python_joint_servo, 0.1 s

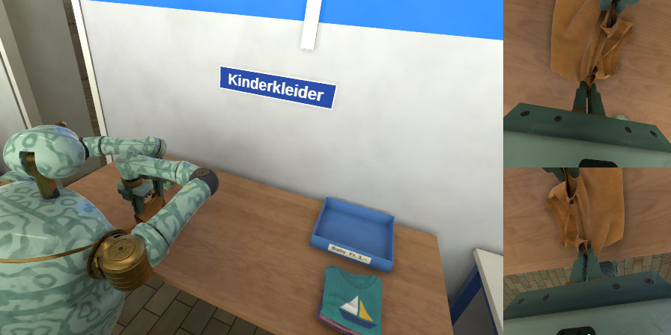R joints 112 8 -90 108 131 -107 130, 400 32 950, 4 1 -100, 6 -100 0, 5. L joints 106 16 -87 87 134 -117 -66, 520 35 948, -3 0 -100, -5 100 0, 5. Torso joints 232. Base. Camera -222 -669 1665, 80 32 -51, 41 -91 6
right.servo_j([1.960, 0.147, -1.574, 1.880, 2.288, -1.870, 2.271])
right.gripper.move(0.005)
left.servo_j([1.858, 0.276, -1.511, 1.516, 2.341, -2.037, -1.159])
left.gripper.move(0.005)
torso.move(0.232)
base.move(0.000, 0.000, 0.000)

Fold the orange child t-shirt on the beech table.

right.servo_j([1.965, 0.075, -1.624, 1.819, 2.299, -1.889, 2.286])
right.gripper.move(0.003)
left.servo_j([1.794, 0.341, -1.467, 1.572, 2.273, -1.980, -1.203])
left.gripper.move(0.003)
